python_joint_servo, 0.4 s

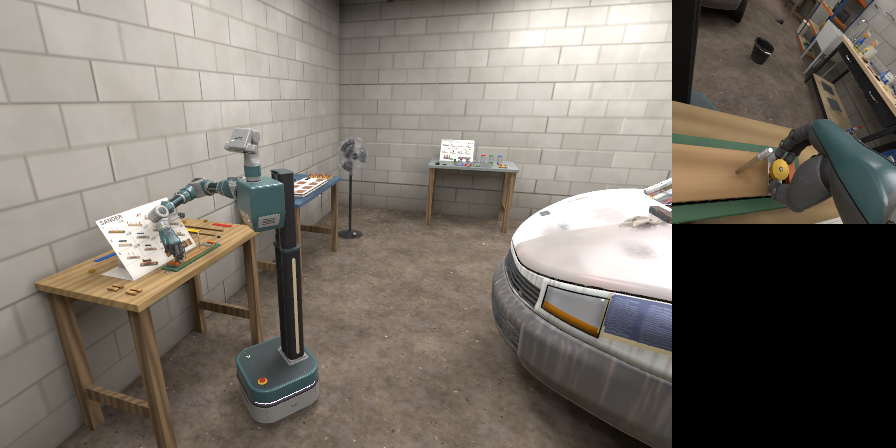R joints 75 68 -89 112 115 -64 -70, 402 -172 47, -1 0 -100, -23 97 0, 29, tips 15 25 124, 24 69 126, 5 69 126, -10 42 56, -22 41 51. Torso joints 697. Base. Camera 595 1578 768, -50 -80 -33, -85 53 0
arm.servo_j([1.316, 1.185, -1.556, 1.946, 2.012, -1.118, -1.216])
arm.gripper.move(0.029)
arm.move_thumb(0.015, 0.025, 0.124)
arm.move_index(0.024, 0.069, 0.126)
arm.move_middle(0.005, 0.069, 0.126)
arm.move_ring(-0.010, 0.042, 0.056)
arm.move_little(-0.022, 0.041, 0.051)
torso.move(0.697)
base.move(0.000, 0.000, 0.000)

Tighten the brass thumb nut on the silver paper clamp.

arm.servo_j([1.371, 0.912, -1.582, 1.755, 2.035, -1.629, -1.891])
arm.gripper.move(0.030)
arm.move_index(0.023, 0.069, 0.125)
arm.move_middle(0.006, 0.070, 0.125)
arm.move_ring(-0.010, 0.041, 0.061)
arm.move_little(-0.022, 0.039, 0.056)
